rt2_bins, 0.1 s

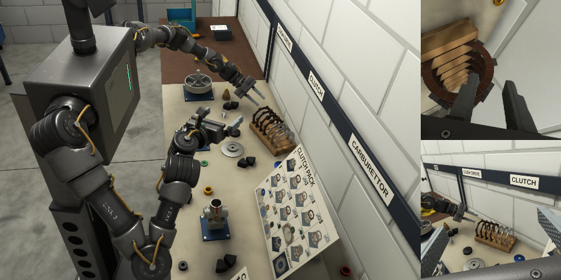R 439 28 438, 45 89 -7, 89 -44 15, 110. L 586 587 129, 80 -30 -53, 61 37 71, 31. Base. Camera 483 -863 1105, -7 75 -65, 99 11 3

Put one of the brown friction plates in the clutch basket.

0 128 128 128 128 128 128 0 135 125 124 128 128 129 183 128 128 128
